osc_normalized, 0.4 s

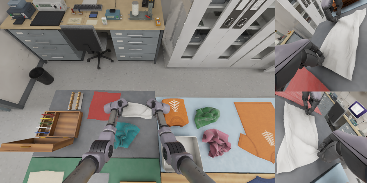R 493 -121 815, 1 -1 -100, 74 68 0, 0, tips 16 42 122, 21 57 125, 5 54 124, -12 43 56, -28 40 51. L 503 110 815, 2 1 -100, -69 73 0, 0, tips 16 -52 122, 22 -59 124, 5 -39 121, -12 -41 57, -27 -38 53. Base. Camera 220 -2 1772, 41 -1 -91, -3 -100 0

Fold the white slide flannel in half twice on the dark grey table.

[0.001, -0.001, 0.015, 0.000, 0.000, 0.000, 1.00, 0.000, 0.000, 0.000, 0.000, 0.000, 0.000, 0.000, 0.000, 0.000, 0.000, 0.000, 0.000, 0.000, 0.000, 0.000, 0.003, 0.002, 0.018, 0.000, 0.000, 0.000, 1.00, 0.000, 0.000, 0.000, 0.000, 0.000, 0.000, 0.000, 0.000, 0.000, -0.002, -0.012, -0.009, -0.002, -0.009, -0.009, 0.000, 0.000, 0.000]
